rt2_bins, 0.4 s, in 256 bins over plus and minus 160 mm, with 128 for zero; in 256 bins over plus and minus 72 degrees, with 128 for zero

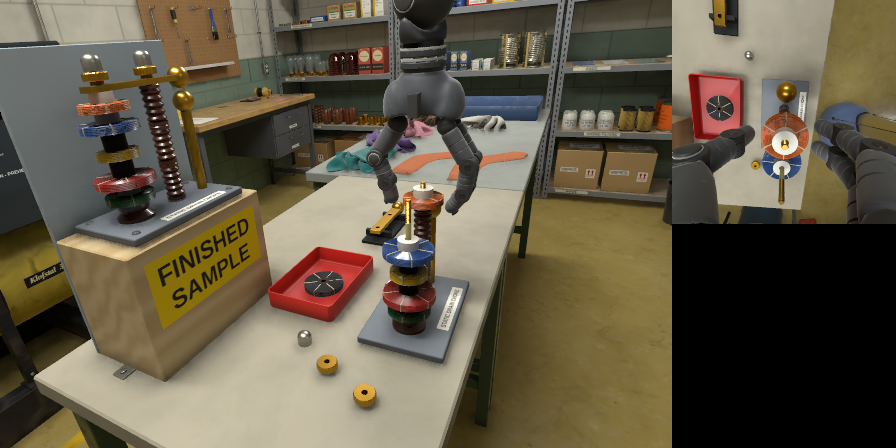R 494 -563 1082, 0 -1 -100, -93 37 0, 75, tips 0 -50 177, 15 49 178, -15 48 178. Base. Camera 560 31 1306, 11 -91 -41, -99 -8 -8

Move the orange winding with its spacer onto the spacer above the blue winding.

0 128 128 128 128 128 128 147 128 132 128 128 124 128 128 123 128 128 128 128
